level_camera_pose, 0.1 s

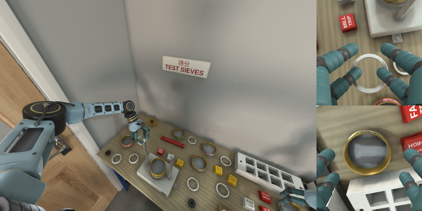R 572 591 80, 1 100 0, -70 0 72, 86, tips 19 -51 131, 19 51 131, -19 51 131, -19 -51 131. L -91 550 381, 38 86 -33, -66 0 -76, 27, tips 19 22 131, 19 -21 131, -19 -18 130, -19 18 130. Base. Camera 663, 0 61 79, 100 0 0
R643648270501600500430500572086t500500500i500500500m500500500r500500500 L477637345538586467434500424027t500500500i500500500m500500500r500500500 B500500500

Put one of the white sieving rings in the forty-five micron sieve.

R643648270501600500430500572087r500499500 L477636345536587467432499426027m500481503r500519503
